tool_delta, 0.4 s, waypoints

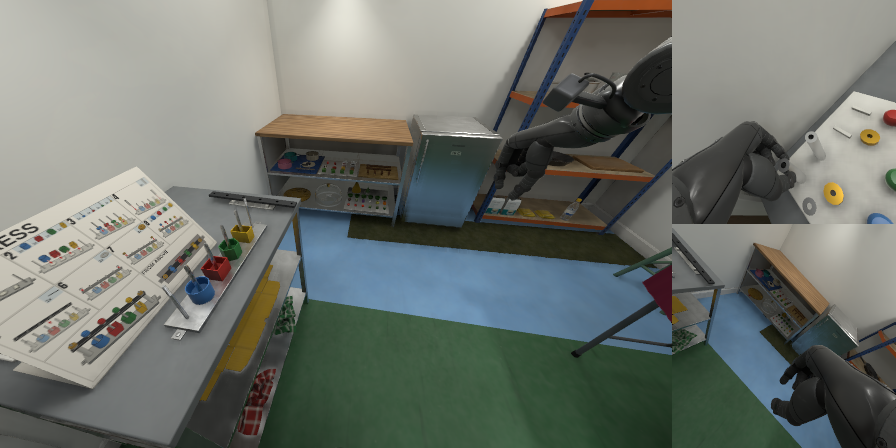R 327 205 375, 0 100 0, -10 0 100, 12, tips 14 28 125, 15 66 126, 6 43 74, -10 41 66, -22 39 60. L -811 442 246, 8 98 16, 88 0 -47, 6, tips 15 -31 124, 15 -61 125, 6 -43 73, -10 -40 65, -21 -39 58. Base. Head -6 33. Camera 529, 1 62 78, 100 -1 0

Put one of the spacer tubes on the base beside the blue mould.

R500500500501500500501t500500500i500500500m500500500l501500499 L506501465500500500494t501492498i501508498m500500496r500500496l501500496 B500500500
